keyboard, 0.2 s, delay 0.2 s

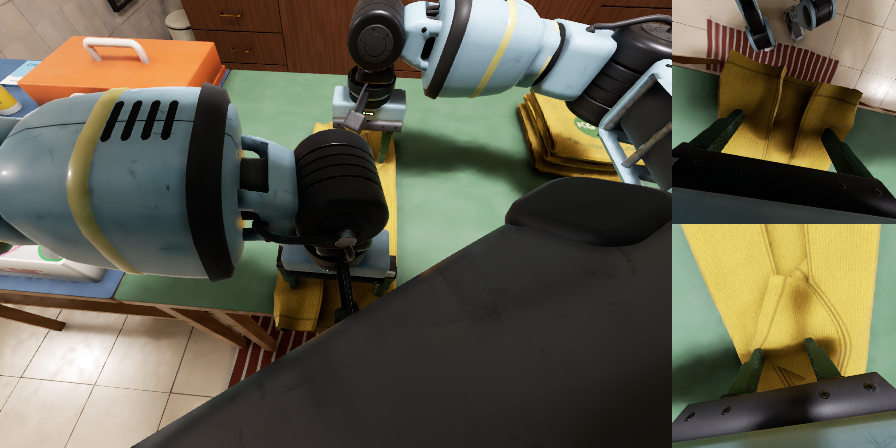R 52 375 391, 0 100 0, -100 0 9, 58. L 0 378 138, 0 100 1, -100 0 9, 110. Base. Head -30 58. Camera 395, 0 85 53, 100 0 0

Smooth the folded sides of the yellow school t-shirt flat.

R> a1 r1 s4 L> d1 r2 s4
